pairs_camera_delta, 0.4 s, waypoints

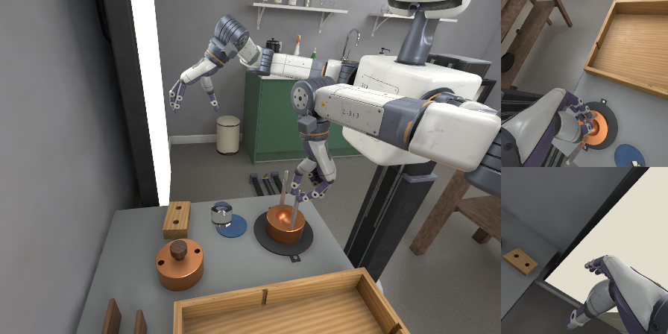R -160 -174 730, -7 84 54, -97 7 -22, 96, tips 15 -12 123, 21 106 124, 4 106 125, -13 107 122, -28 104 102. L 114 61 583, -48 70 52, -81 -58 4, 6, tips 16 -37 124, 24 -56 125, 6 -59 126, -10 -43 56, -22 -42 51. Camera 529, 7 -84 -54

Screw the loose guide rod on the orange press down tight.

R: position x=+0 y=+0 z=+0 | L: position x=+0 y=+0 z=-1 rotation rx=+0.8 ry=-16.2 rz=-10.1 grip=+14 thumb thumb_x=-1 thumb_y=+7 thumb_z=+1 index index_x=+0 index_y=-7 index_z=+0 middle middle_x=+1 middle_y=-5 middle_z=+0 ring ring_x=+0 ring_y=+2 ring_z=+7 little little_x=+0 little_y=+2 little_z=+6
